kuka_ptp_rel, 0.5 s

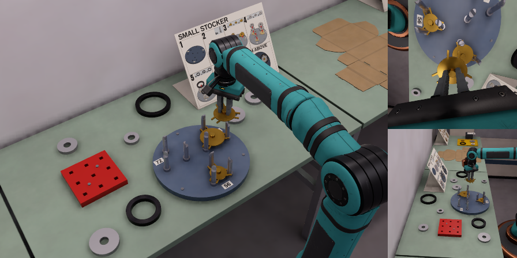R joints -11 -9 106 0 83 53, 558 98 986, 0 -1 -100, 67 74 0, 17. Camera -428 429 1899, 70 -16 -69, -24 -97 -2

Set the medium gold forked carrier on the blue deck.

PTP_REL {A1 -14.39, A2 3.32, A3 -2.74, A4 -0.23, A5 -0.16, A6 0.65}
GRIP(0.0)
